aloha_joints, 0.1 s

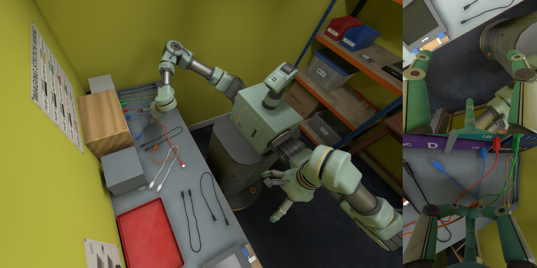R joints 121 43 -117 116 -137 124 -28, 474 -332 923, 16 -50 -85, -68 -68 28, 1, tips 0 -11 132, 3 2 131, -9 6 132. L joints 155 63 -104 114 -113 160 -101, 270 335 1125, 0 0 -100, 0 -100 0, 142, tips 0 82 147, 71 -41 147, -71 -41 147. Torso joints 220. Base. Camera 630 328 1714, -34 -45 -82, -86 49 9
[2.706, 1.099, -1.810, 1.993, -1.979, 2.794, -1.765, 1.00, 0.000, 0.082, 0.147, 0.071, -0.041, 0.147, -0.071, -0.041, 0.147, 2.117, 0.758, -2.048, 2.017, -2.384, 2.172, -0.481, 0.01, 0.000, -0.011, 0.132, 0.003, 0.002, 0.131, -0.009, 0.006, 0.132, 0.220, 0.000, 0.000, 0.000]

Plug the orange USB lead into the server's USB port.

[2.705, 1.098, -1.810, 1.993, -1.979, 2.793, -1.765, 1.00, 0.000, 0.082, 0.147, 0.071, -0.041, 0.147, -0.071, -0.041, 0.147, 2.227, 0.953, -2.131, 2.082, -2.425, 2.047, -0.754, 0.00, 0.000, -0.007, 0.130, -0.001, 0.000, 0.128, -0.004, 0.002, 0.127, 0.220, 0.000, 0.000, 0.000]
